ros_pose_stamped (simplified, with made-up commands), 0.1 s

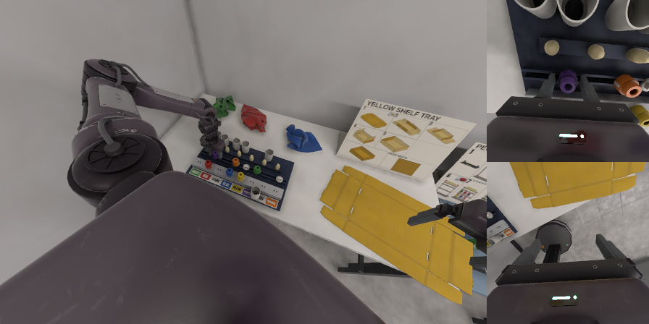R 452 -238 1140, 0 0 -100, 0 -100 0, 110. L 359 498 847, 0 0 -100, 35 -93 0, 48. Base. Head 44 57. Camera 106 50 1540, 39 38 -84, 69 -72 0
right_pose: {position: {x: 0.4521, y: -0.2384, z: 1.1403}, orientation: {x: 1.000, y: 0.000, z: 0.000, w: 0.000}}
right_gripper: {position: 0.1100}
left_pose: {position: {x: 0.3592, y: 0.4977, z: 0.8472}, orientation: {x: -0.984, y: -0.180, z: 0.000, w: 0.000}}
left_gripper: {position: 0.0483}
base: {forward: 0.0000, left: 0.0000, turn_left: 0.000}
head: {pan: 0.766, tilt: 0.994}

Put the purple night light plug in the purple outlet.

right_pose: {position: {x: 0.4521, y: -0.2384, z: 1.1399}, orientation: {x: 1.000, y: 0.000, z: -0.001, w: 0.000}}
left_pose: {position: {x: 0.3592, y: 0.4975, z: 0.8473}, orientation: {x: -0.984, y: -0.180, z: 0.001, w: 0.000}}
left_gripper: {position: 0.0083}
base: {forward: 0.0000, left: 0.0001, turn_left: 0.000}
head: {pan: 0.764, tilt: 0.994}
